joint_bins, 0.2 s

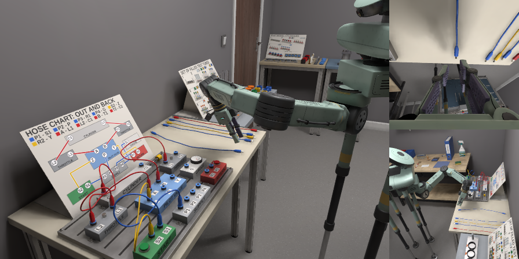R joints -36 105 89 107 -129 -94 128, 571 -156 84, -44 -2 -90, -28 -94 16, 24. Torso joints 608. Base. Camera 743 890 579, 0 -92 -40, -100 1 -3

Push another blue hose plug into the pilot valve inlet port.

137 122 137 124 131 130 129 51 127 128 128 128
